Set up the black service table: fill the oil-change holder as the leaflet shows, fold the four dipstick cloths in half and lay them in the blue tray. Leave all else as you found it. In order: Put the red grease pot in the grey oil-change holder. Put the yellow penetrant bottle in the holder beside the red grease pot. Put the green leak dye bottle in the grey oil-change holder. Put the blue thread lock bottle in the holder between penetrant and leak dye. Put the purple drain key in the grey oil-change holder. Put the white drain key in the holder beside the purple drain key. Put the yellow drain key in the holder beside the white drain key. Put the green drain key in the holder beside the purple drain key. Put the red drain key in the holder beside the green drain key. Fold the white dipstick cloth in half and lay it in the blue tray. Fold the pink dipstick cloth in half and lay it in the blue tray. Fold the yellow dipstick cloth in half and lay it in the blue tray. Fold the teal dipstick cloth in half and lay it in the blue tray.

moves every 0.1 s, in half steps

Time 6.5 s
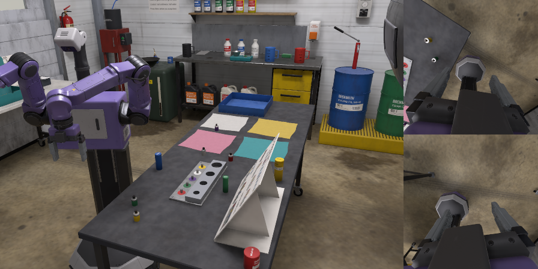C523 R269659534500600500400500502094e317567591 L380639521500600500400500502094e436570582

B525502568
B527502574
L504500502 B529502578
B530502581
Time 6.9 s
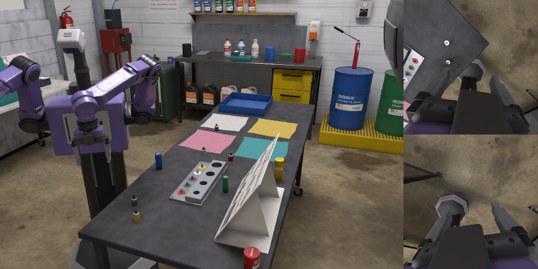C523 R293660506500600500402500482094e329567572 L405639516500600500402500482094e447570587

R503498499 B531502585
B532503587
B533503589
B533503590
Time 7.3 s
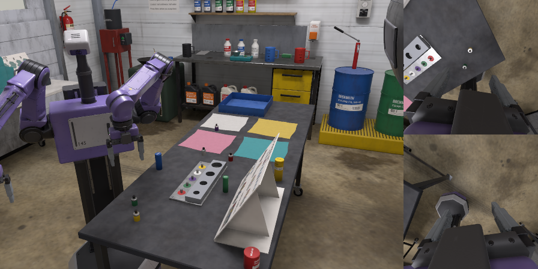C523 R330660480500600500409500458094e348567553 L435639516500600500409500458094e459570596

B533503589
B533503589
B533503587
B532503585
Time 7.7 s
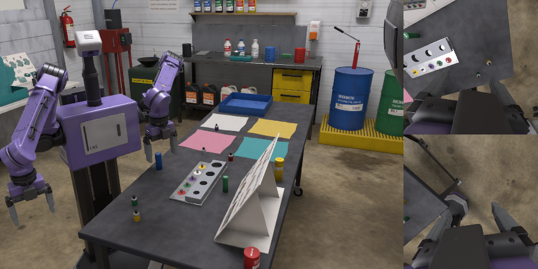C523 R372659463500600500422500437094e371567538 L465639525500600500422500437094e468570608

B531503583
B529503579
B528502574
B526502569
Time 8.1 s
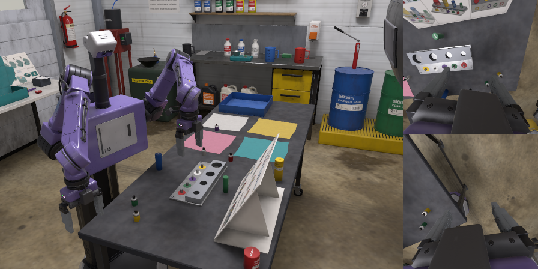C523 R409659458500600500437500423094e395567530 L488639537500600500437500423094e474570620

R497500501 B524502564
B521502560
B519502552
R497498501 L497498501 B517501545
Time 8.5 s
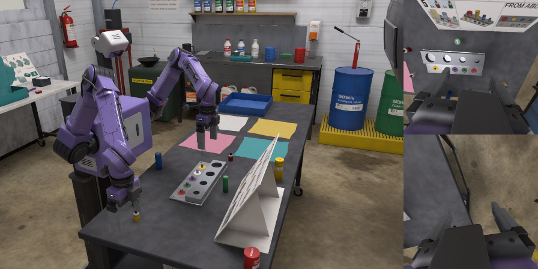C523 R444660459500600500453500412094e414567528 L506639553500600500453500412094e476570630

B514501538
R496500498 B511501531
B508501524
L498500499 B506501516
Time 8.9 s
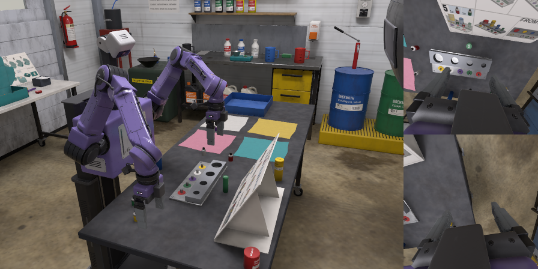C523 R459660462500600500461500408094e424567528 L513639560500600500461500408094e477570635

R496500500 L497500496
R496500498
hold
hold
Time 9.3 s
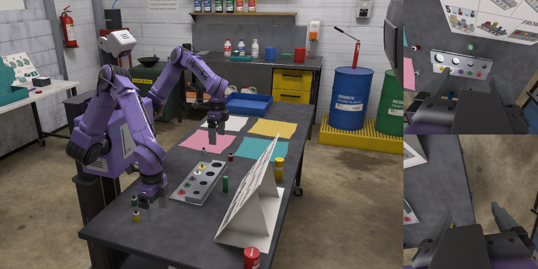C523 R462660463500600500462500407094e425567528 L514639561500600500462500407094e477570635

hold
hold
hold
hold
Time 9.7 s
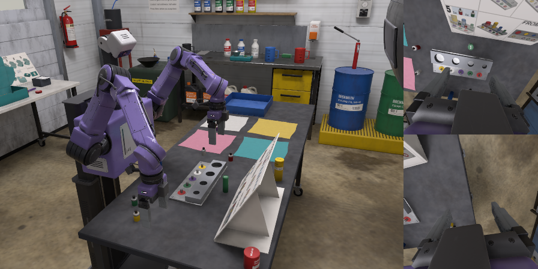C523 R462660463500600500462500407094e425567528 L514639562500600500462500407094e477570635

hold
R510502498499498497500 L509502509498504499500 B500500500
R522506496500494496497 L521506520496510495500
R548514491501486489500 L543514543493518492500
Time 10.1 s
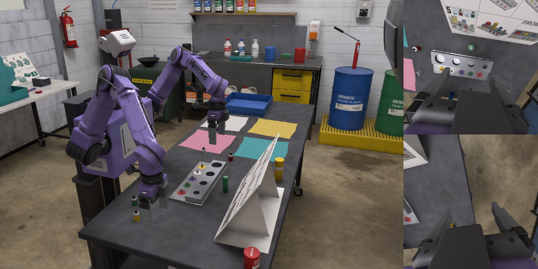C523 R462660463500600500463500407094e426567528 L515639562500600500461500408094e477570637

R569522489501478485496 L563522562489528486500
R584526485498474481500 L576526575488534485500
R591528484499472479500 L581528583487538482500e529536601
R594528484498472478500 L583528584487538482500e530546603
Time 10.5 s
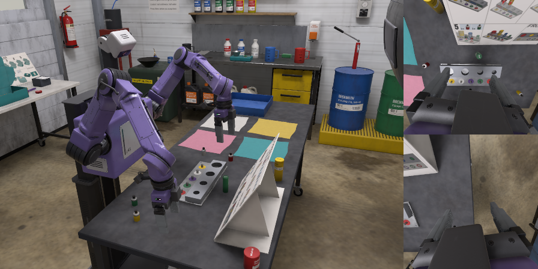C523 R475664460509600501476503403089e428568520 L526643573508599492446498416094e481573649

R594528484500472478495 L581528583485538481500
R594528484499472479500e525528448 L582528581485536481500
R592528483500472478500e526532446 L581528578487536482500
R594528484498472478500 L582530572486536484500
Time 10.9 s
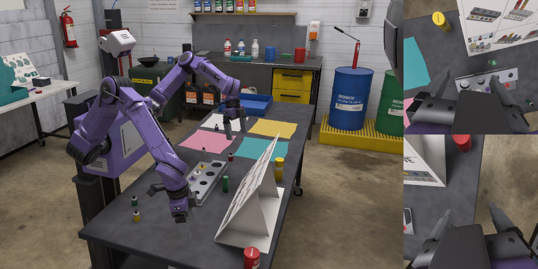C523 R490668458520598503492505400084e432572511 L539648586515597481429497430094e485582666

R592528483499472477496 L584532564486536484493
R594528484499472477500 L587536545483536485500
R592528483500472478497 L590542526485534485491
R592528483500472478500 L595548504482534486500
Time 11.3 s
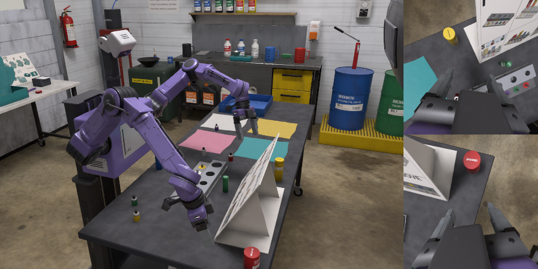C523 R505673455531595507508505400077e436579502 L553653595518593469416498446079e489593675

R592528483499472479500 L598552490481532488493
R592528483499472479500 L599556479480532490500
R591526484499474479497 L599556475480532490494
R585524488499474479500 L591552473482530491500
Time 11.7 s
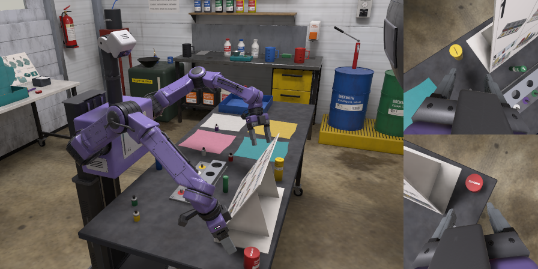C523 R518677452539591512522503403074e440589492 L567661593516589459408499460066e497603670

R576522488498478481500 L582546473484526492500
R558516492499482484500 L561534478488520494500
R539510493499488488500 L542524484489514494500
R520504497 L522512489
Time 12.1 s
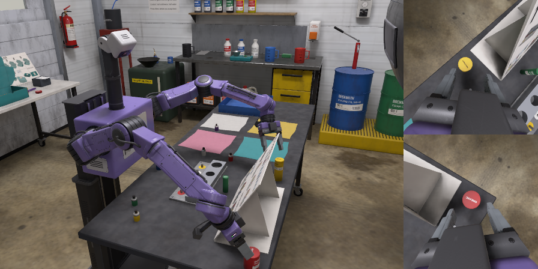C523 R530681450546587517535500406074e443599487 L581669589513585449403499475066e503611662

L509504496496502498497
hold
R500500500
hold
hold
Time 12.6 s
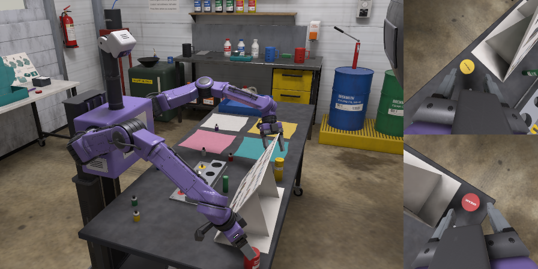C523 R531681450547587518536500407074e443600486 L582669589513584447403500476063e504612661

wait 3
R502504501 L502504496
R505508503500500500497 L505510496
R512518504 L510524489
R517528507500500500497 L515536488
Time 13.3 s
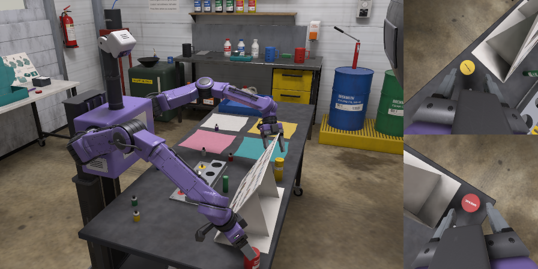C523 R532682451547587517536500407071e444601486 L582671588513584447403500476063e504613660

R519534507 L516544481
R520536508e520536506 L517546480500500500497e516530474
R520536508e521536504 L513546475
R519534507e519536503 L510546476
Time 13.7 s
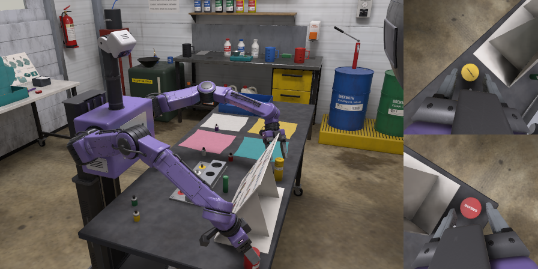C523 R535688452547587518536500407070e447607487 L585678585513584447403500476060e506617655

R519532507500500500497e515536501 L508542475
R517528507500500500497e512532502 L507538479
R513522505e511528501 L505528482
R510514503e506518501 L502520488498500499497
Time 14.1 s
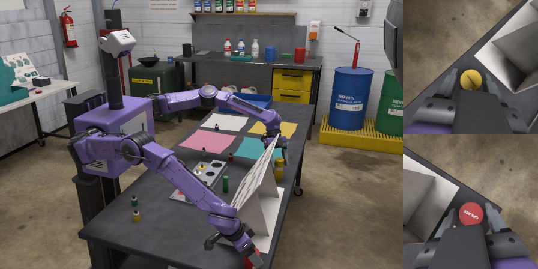C523 R538692453547587518536500407067e449612487 L586684582513584447403500476060e508621651

R504508502e504510500
hold
hold
R500500500500500500460 L500500500500500500460
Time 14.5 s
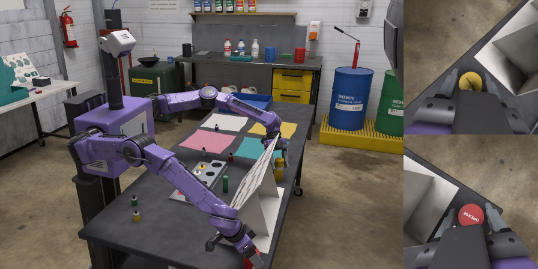C523 R539694453547587518536500407067e450613487 L586686580513584447403500476057e508622651

R500498500500500500460 L500500500500500500460
R500498500500500500460 L500500500500500500490
R500500500500500500490 L500500500501500498490
R500500500500500500490 L500500500501500498490
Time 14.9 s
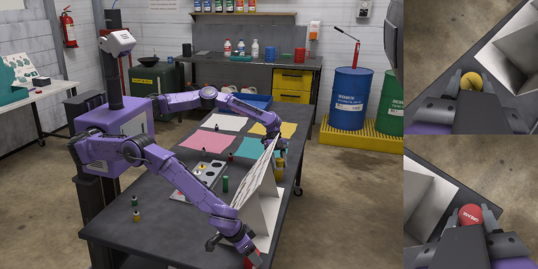C523 R539693453547587518536500407048e450613487 L586686580513584447403500476042e508622650

R500500500500500500490
hold
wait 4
Re488500480
Re477502466
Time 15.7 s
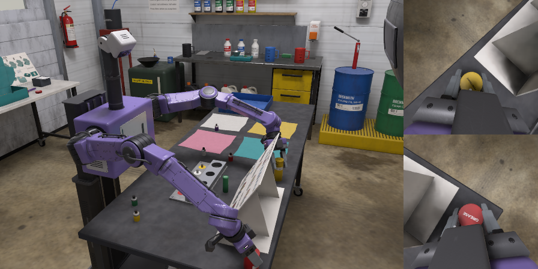C523 R539693453546587518536500407049e449613487 L586686580513584447403500476042e508622651

Re473506457
Re473508461
Re475512462
Re474516464
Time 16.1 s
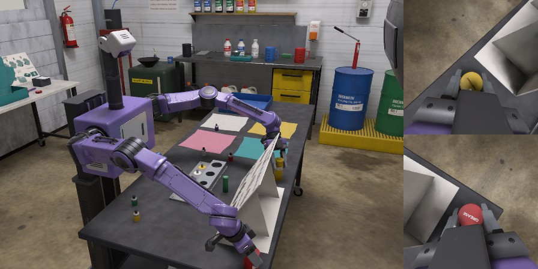C523 R539693453546587518536500407048e445614481 L586686580513584447403500476043e508622651

Re475520465
Re475522467
Re476526467
Re477528470
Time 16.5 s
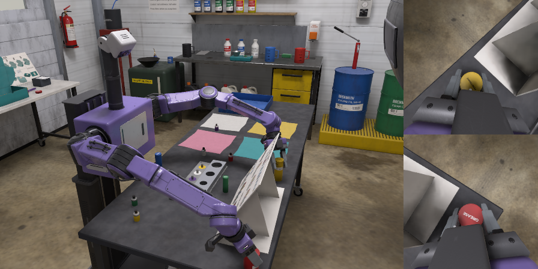C523 R539693453546587518536500407048e441618475 L586686580513584447403500476043e508622651

Re478530473
Re479532476
Re479538476
R500498500e482536479
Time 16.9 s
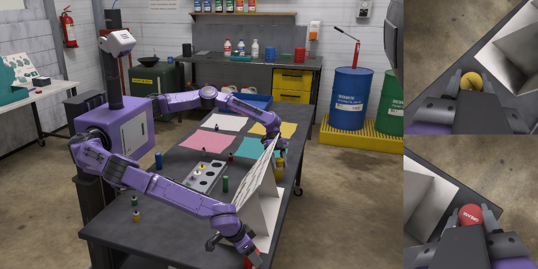C523 R539693453546587518536500407048e437623471 L586686580513584447403500476043e508622651

R495490497e481522481 L501496503
R486478497 L500492504
R467458499501500498500 L499484511500500500500
R448440505 L496476516
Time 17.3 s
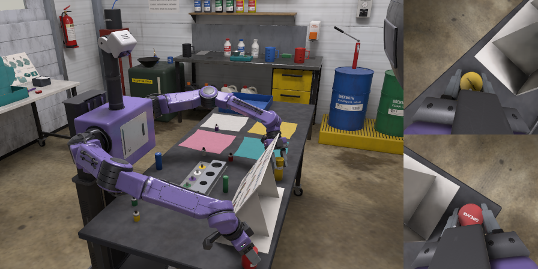C523 R537691453547587518536500407048e433624467 L587685581513584447403500476043e508621651

R426438513 L493470521
R408448525 L492468523
R396462536 L495470527
R389474544e383470462 L495472527
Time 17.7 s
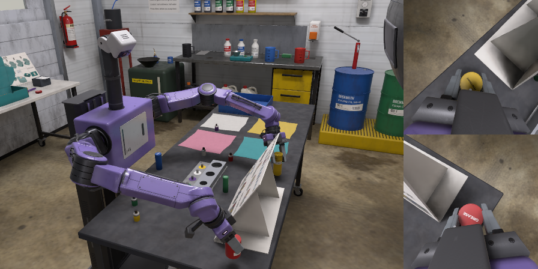C523 R522682456548586517535499406048e418615460 L586680585513584447403500476043e507619655

R385480548 L494474529
R383482552 L493478530
R383482552 L493478530
R385484553 L494482533
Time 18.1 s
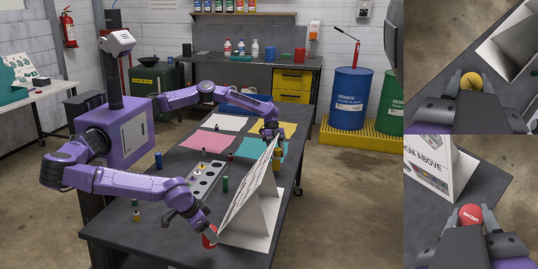C523 R504678464548586517535499406048e398613456 L585676590513584447403500476043e505617659

R392486557 L494482533
R402488564501498503500 L495484536
R420488576501496503500 L494486537
R440490590 L493488539
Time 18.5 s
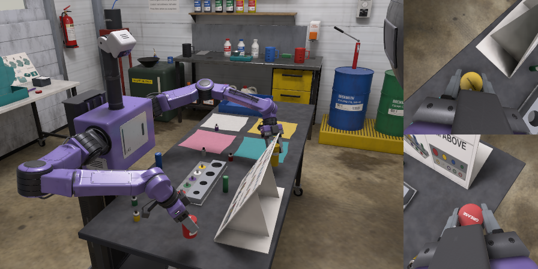C523 R490676473547586518536500407048e381618455 L584674594513584447403500476043e504615663

R462492604502496501500e479514501 L493490539
R479496615502494501500e511492501 L493492539
R491496622502494501500e533472501 L493492539
R498498625500492500500e548454503 L493490539
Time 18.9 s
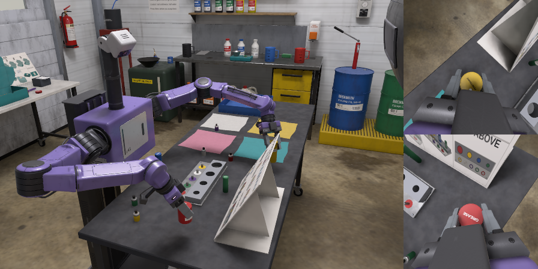C523 R485675493546586520539500408048e380618455 L583672602513584447403500476043e502615668

R500496626500494500500e562446507 L491492538
R502496627500494500500 L490492540
R501496629502494501500 L491490538
R502498627502494501500 L490490537502498501500
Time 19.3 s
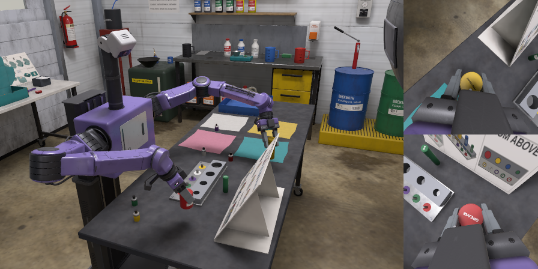C523 R486675511546587520541500409048e391608456 L582671607513584447403500476043e499615673

R503496628500492500500 L490492537
R507498625e599436544 L487492538e483506532
R514496625501494498500 L485492537500496500500
R521498624 L485492537
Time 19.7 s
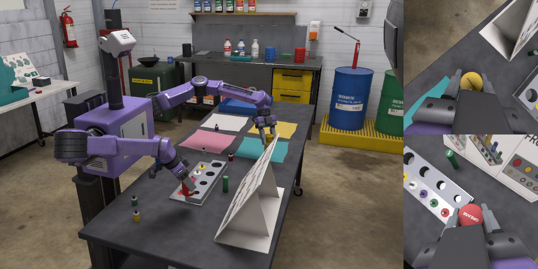C523 R487675531545587522544500410048e407597463 L580670613514584448403500475043e497615678

R531498622 L482492534499494502500
R539500620e610460584 L481492533499494502500
R545500618e607472589 L479492532500492500500
R549500618e599482592 L479492532500492500500
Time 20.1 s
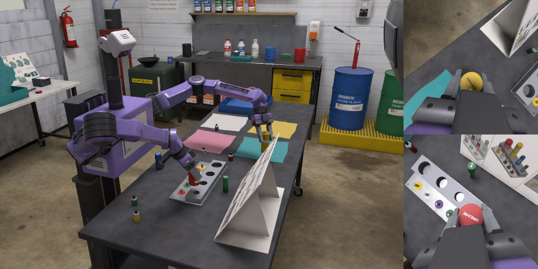C523 R493675553545587522545500411048e425590476 L577669619516584448404500470043e493615683

R552500617e592488597 L477492531500492500500
R552500617e583496600 L475492530500492500500
R553500615 L474492529500492500500
R553500615 L473492531500490500500
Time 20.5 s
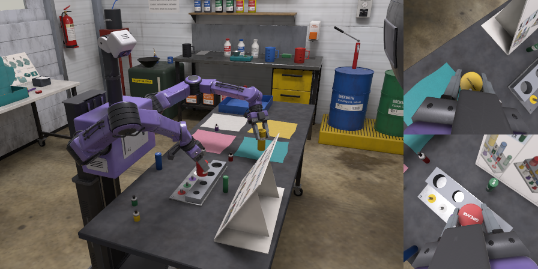C523 R500675569544587522545500411048e439588492 L573668624518584449406500466043e488616689

R553500615 L471494530500490500500
R553500615e557522599 L472494528500490500500
R550502612e552530595 L470494527500490500500
R548504606 L470494527500488500500
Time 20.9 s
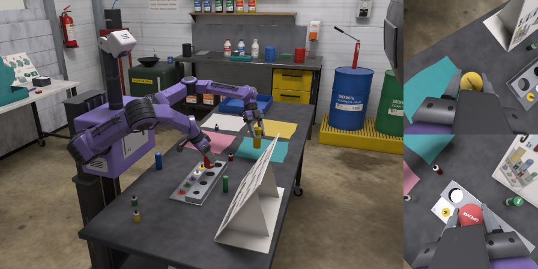C523 R509676590544587522545500411048e449591509 L568667629522584450408500460043e483619695

R543510595 L470492527499488502500
R538516583 L472492528499488502500
R529522565 L473492526500490500500
R523526548 L476494524500492500500
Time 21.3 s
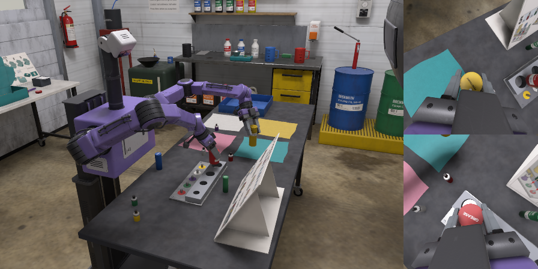C523 R515679603545587523545500411048e454596522 L564666634525584451411500454043e477623700

R517522529 L480496517500494500500
R511516517e511522514 L486496511
Re507516504
L496496503502498501500
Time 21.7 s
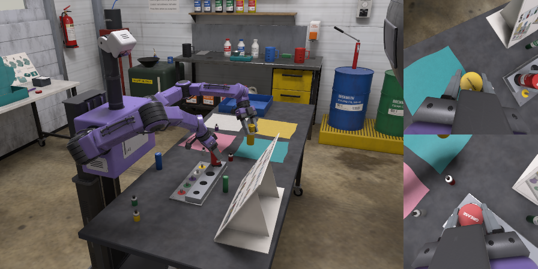C523 R517682606545586523545500411048e456600526 L562666636526584452412500453043e474626702

hold
hold
hold
hold
R500502500
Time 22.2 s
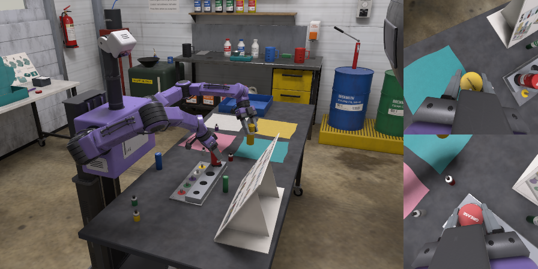C523 R517682606545586523545500411048e456600526 L562666636526584453412500452043e474626702

R503504499499500502500
R504508500
R504510500
R502510501
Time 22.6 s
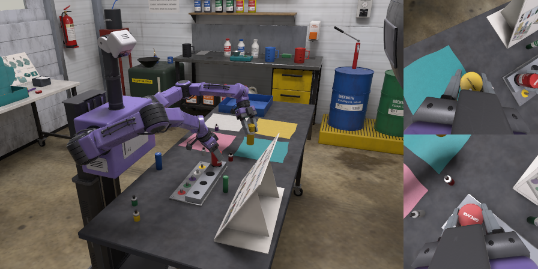C523 R518683606544587522545500411048e457601527 L562666636526584453412500452043e474626702

R500510500
R498510499
R498510499
R498510499
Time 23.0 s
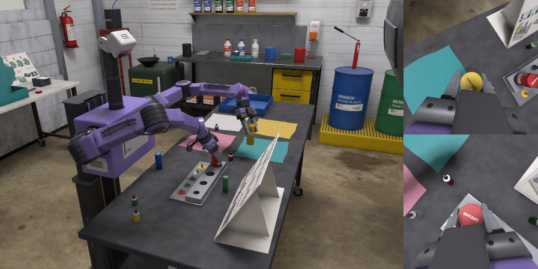C523 R518685606544587522545500411048e457602527 L562666636526584453412500452043e474626702

R497512501
R498514499
R498514499
R500514500
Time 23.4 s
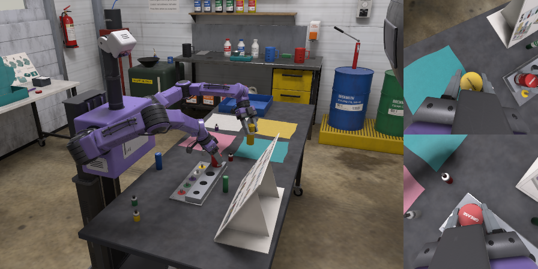C523 R518688606544587522545500411048e457603528 L562666636526584453412500452043e474626702

R500514500
R500514500
R498512499
R498512499
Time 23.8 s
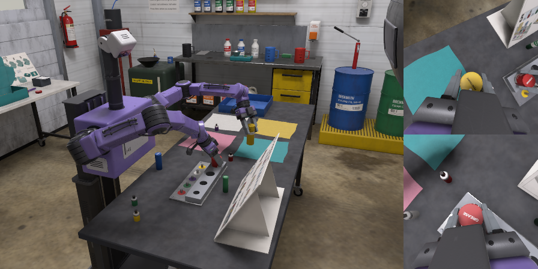C523 R518690607544587522545500411048e458603528 L562666636526584453412500452043e474626702

R498510499
R500508500
R500506500
R500506500
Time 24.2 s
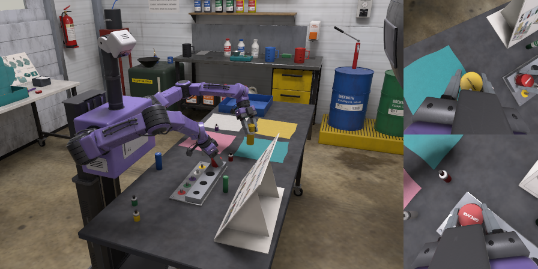C523 R518691606544587522545500411049e458604529 L562665636526584453412500452043e474626702

hold
R500500500
hold
hold
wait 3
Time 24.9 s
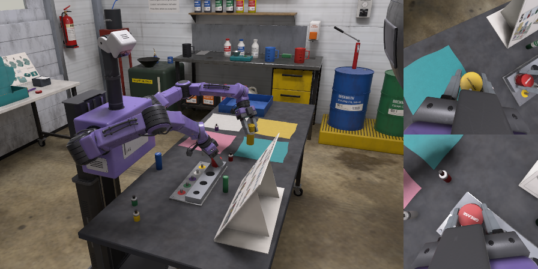C523 R518691607544587522545500411048e458604529 L562666636526584453412500452043e474626702

R500500500500500500519
hold
hold
hold
R498498499
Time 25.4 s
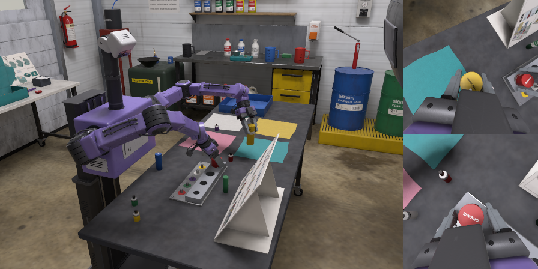C523 R518691607544587522545500411067e458604529 L562666636526584453412500452043e474626702

R496492498 L496498498
R496482498 L495496497
R494460495 L488494492
R489442490 L481490488
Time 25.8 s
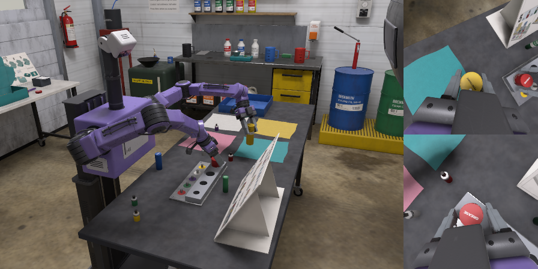C523 R517688606544587522545500411067e457602528 L561665635526584453412500452043e474626702

R485432481499500502500 L475488483
R481432472499502502500e482462461 L470488480
R477444454498504504500 L461488471500498500500
R473456439499508506497 L452490462
